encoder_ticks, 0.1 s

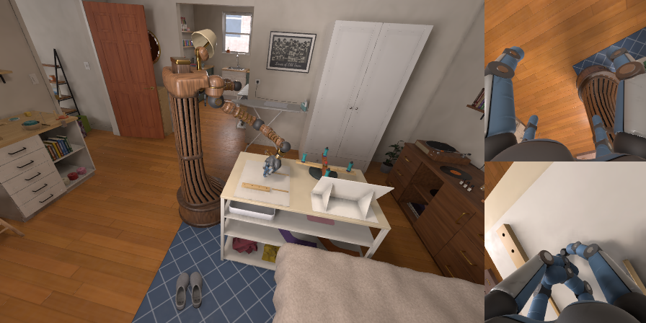R joints 0 59 93 95 -82 -99 -71, 343 -629 851, -37 19 -91, 81 -42 -41, 0, tips 0 19 146, 17 0 181, 0 -23 111, -16 -1 181. L joints 6 86 86 129 -90 -95 27, 250 664 1078, 0 0 -100, 95 -31 0, 195, tips 0 110 179, 110 0 179, 0 -110 179, -110 0 179. Torso joints 369. Base. Camera -456 -1722 1790, 40 75 -53, 90 -44 6
2046,2715,3106,3132,1115,916,1245,0,0,19,146,17,0,181,0,-23,111,-16,-1,181,2115,3030,3024,3516,1028,969,2358,195,0,110,179,110,0,179,0,-110,179,-110,0,179,369,0,0,2048

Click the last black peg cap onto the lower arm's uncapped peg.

2075,2739,3119,3052,1021,918,1287,0,0,27,137,12,0,179,0,-26,113,-10,-1,178,2115,3031,3022,3516,1026,968,2358,195,0,110,179,110,0,179,0,-110,179,-110,0,179,368,0,0,2048
